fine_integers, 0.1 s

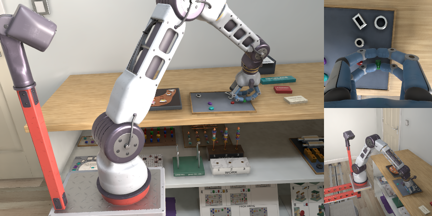R 693 -478 24, 34 1 -94, 3 -100 0, 0, tips 18 -8 130, 18 5 131, -18 12 131, -18 -11 131. Base. Camera -352 -149 518, 89 2 -45, -1 -100 -5
69345,-47800,2389,-30881,-505,-5401,0,1842,-771,13050,1842,470,13060,-1842,1168,13069,-1843,-1095,13099,0,0,0

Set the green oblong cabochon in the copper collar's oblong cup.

69835,-44934,4589,-30879,-506,-5399,19,1842,-573,12946,1842,95,12868,-1842,718,12857,-1842,-608,12862,2,16,0
